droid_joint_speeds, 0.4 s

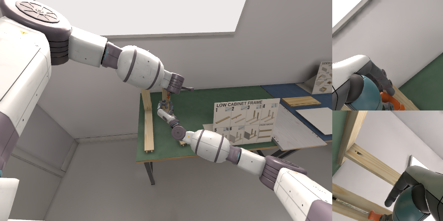R joints 47 32 -73 97 -76 -39 33, 743 20 982, 98 -15 14, 13 98 18, 9, tips 21 37 153, 24 78 155, 8 54 93. L joints 113 19 -125 99 -143 69 -73, 784 2 1048, 30 14 -94, -95 -6 -31, 13, tips 19 -42 152, 35 -74 154, 8 -77 154. Torso joints 556. Base. Head 2 46. Camera 125 3 1537, 70 3 -72, 4 -100 0

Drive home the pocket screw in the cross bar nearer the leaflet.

[-0.01, 0.00, 0.00, -0.01, 0.00, 0.00, 0.00, 0.93, 0.000, 0.000, 0.000, 0.000, 0.000, 0.000, 0.000, 0.000, 0.000, -0.27, -0.20, 0.38, -0.31, 0.51, 1.02, 1.22, 1.00, 0.005, -0.008, -0.002, -0.001, -0.002, 0.001, 0.002, 0.000, 0.000, 0.002, 0.000, 0.000, 0.000, 0.00, 0.00]
